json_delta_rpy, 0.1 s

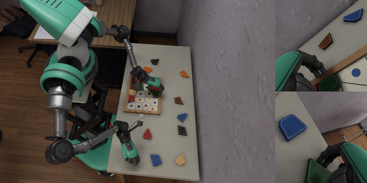R 355 -366 15, 0 0 -100, 53 -85 0, 52, tips 15 13 125, 24 82 126, 6 79 125, -10 40 66, -22 39 60. L 460 79 40, 13 3 -99, -99 -4 -13, 43, tips 15 -16 124, 24 -74 126, 7 -74 125, -10 -42 59, -22 -41 54. Base. Camera 422 -808 1196, -6 60 -79, 100 9 0

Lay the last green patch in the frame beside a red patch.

{"right": {"grip": 0.35, "index": {"index_x": 0.0, "index_y": -1.0, "index_z": 0.0}, "middle": {"middle_x": 0.0, "middle_y": -1.0, "middle_z": 0.0}}, "left": {"position": {"x": -0.5, "y": 8.9, "z": 8.0}, "rotation": {"roll": -0.1, "pitch": 0.2, "yaw": -0.4}, "grip": 0.72, "thumb": {"thumb_x": 0.0, "thumb_y": 5.4, "thumb_z": 0.0}, "index": {"index_x": -0.5, "index_y": -5.2, "index_z": 0.0}, "middle": {"middle_x": 0.1, "middle_y": -5.5, "middle_z": 0.0}}}
